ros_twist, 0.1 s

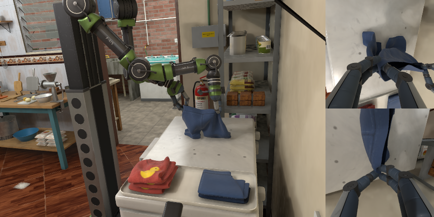R 641 -19 179, 6 35 -93, -7 93 35, 0, tips 0 -9 145, 12 5 147, -12 5 147. L 461 12 179, 35 12 -93, 93 -2 35, 0, tips 0 5 147, 12 -5 147, -12 -6 148. Base. Camera 793 -1244 598, -32 90 -30, 95 31 -9

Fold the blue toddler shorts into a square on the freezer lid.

right_twist: {linear: {x: -0.012, y: -0.050, z: -0.053}, angular: {x: 0.17, y: 0.00, z: -0.03}}
right_gripper: {position: 0.000}
right_thumb: {thumb_x: 0.000, thumb_y: 0.000, thumb_z: 0.000}
right_index: {index_x: 0.000, index_y: 0.000, index_z: 0.000}
right_middle: {middle_x: 0.000, middle_y: 0.000, middle_z: 0.000}
left_twist: {linear: {x: -0.011, y: -0.050, z: -0.051}, angular: {x: 0.09, y: -0.03, z: -0.10}}
left_gripper: {position: 0.000}
left_thumb: {thumb_x: 0.000, thumb_y: 0.000, thumb_z: 0.000}
left_index: {index_x: 0.000, index_y: 0.000, index_z: 0.000}
left_middle: {middle_x: 0.000, middle_y: 0.000, middle_z: 0.000}
cmd_vel: {linear: {x: 0.000, y: 0.000}, angular: {z: 0.00}}
